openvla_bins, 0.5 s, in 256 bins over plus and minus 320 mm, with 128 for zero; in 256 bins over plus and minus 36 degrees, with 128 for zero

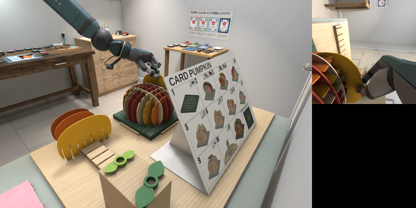R 6 -114 688, 63 77 -7, 65 -47 59, 0, tips 16 40 124, 17 52 126, 7 44 66. Base. Camera 1246, 1 -88 -47

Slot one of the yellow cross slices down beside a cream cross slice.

128 137 133 128 128 128 0 128 128 128 128 128 128 128 128 128 128 128 128
